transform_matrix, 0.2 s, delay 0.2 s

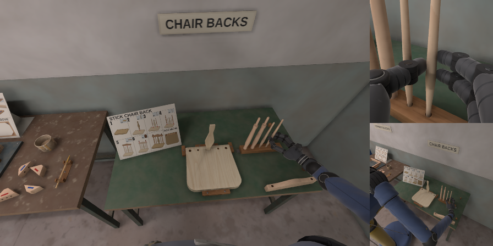R 735 -579 143, 86 50 -8, 50 -87 0, 11, tips 0 -17 176, 15 16 178, -15 17 178. Base. Camera 131 -13 997, 66 -2 -75, -3 -100 -1
matrix: 0.071 0.498 0.864 0.735 0.041 -0.867 0.497 -0.579 0.997 0.000 -0.082 0.143; gripper: 0.011; thumb: 0.000 -0.017 0.176; index: 0.015 0.016 0.178; middle: -0.015 0.017 0.178
base: 0.000 0.000 0.000

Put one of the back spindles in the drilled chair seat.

matrix: 0.071 0.491 0.868 0.729 0.038 -0.871 0.490 -0.574 0.997 -0.002 -0.081 0.165; gripper: 0.000; thumb: 0.000 -0.012 0.175; index: 0.015 0.013 0.177; middle: -0.015 0.013 0.177
